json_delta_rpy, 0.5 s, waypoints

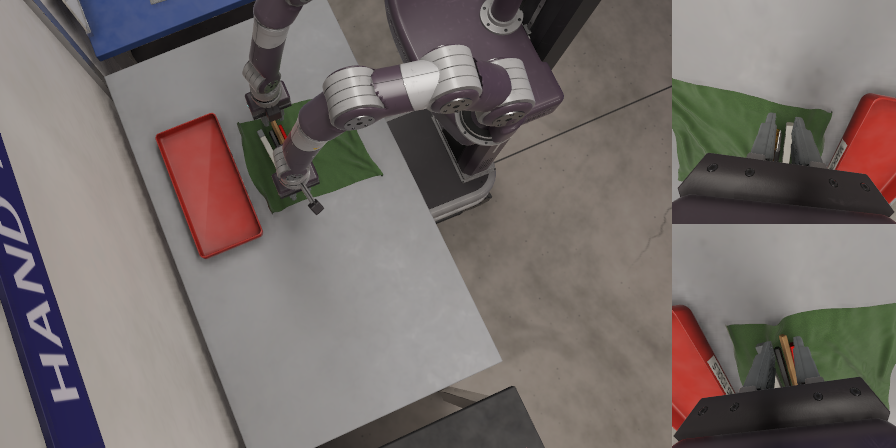R 453 -82 50, 2 0 -100, -100 -1 -2, 28. L 462 121 58, -1 0 -100, 100 1 -1, 24. Base. Camera 514 528 1462, -7 -21 -98, -93 38 -1

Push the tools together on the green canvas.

{"right": {"position": {"x": -0.4, "y": -3.4, "z": -5.4}, "rotation": {"roll": 0.1, "pitch": 0.2, "yaw": 0.5}, "grip": 0.23}, "left": {"position": {"x": -0.3, "y": -0.4, "z": 0.1}, "rotation": {"roll": 0.1, "pitch": 0.0, "yaw": 0.0}}, "base": {"forward": -0.2, "left": -0.1, "turn_left": 0.0}}
